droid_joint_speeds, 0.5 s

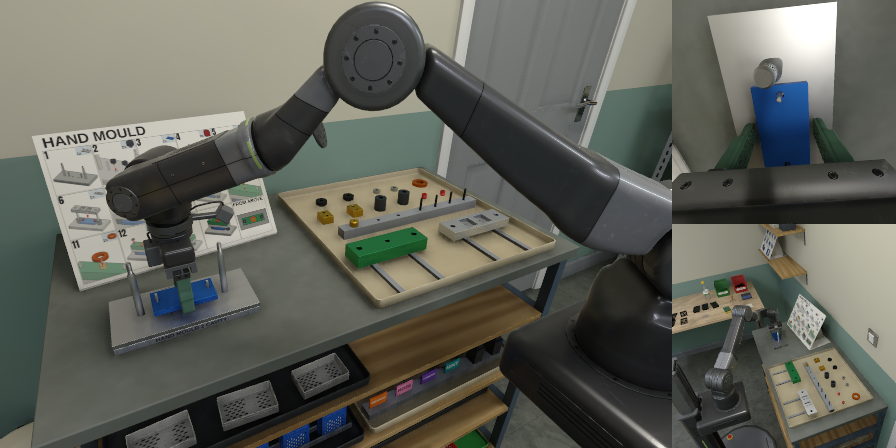R joints -55 70 43 0 67 145, 512 541 40, 0 0 -100, -100 -1 0, 65. Torso joints 539. Base. Camera -113 575 499, 77 -42 -48, -46 -89 3

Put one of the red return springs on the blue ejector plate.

[0.00, -0.10, -0.02, 0.00, 0.12, 0.00, 0.41, 0.000, 0.000, 0.000, 0.000]
